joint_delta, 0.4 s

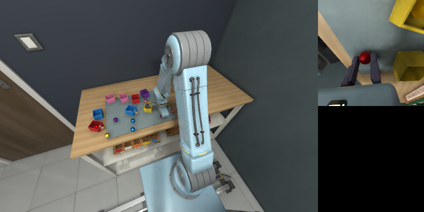R joints 1 26 1 129 -9 29 83, 446 -4 32, 0 0 -100, 100 0 0, 27. Torso joints 440. Base. Camera 14 160 625, 63 -21 -75, -32 -95 0

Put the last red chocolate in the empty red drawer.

R500487500496496520494497
